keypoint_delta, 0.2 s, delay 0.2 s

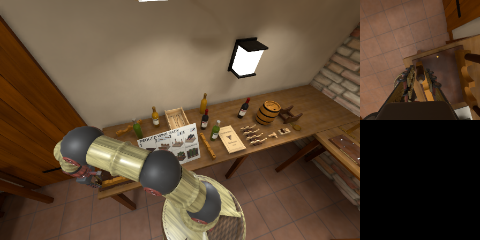R -519 947 283, 2 100 1, -3 -1 100, 31. Base. Camera 1867, 0 76 65, 100 -1 0

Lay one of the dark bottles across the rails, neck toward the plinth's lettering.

R500496501500499495500500504 B500500500
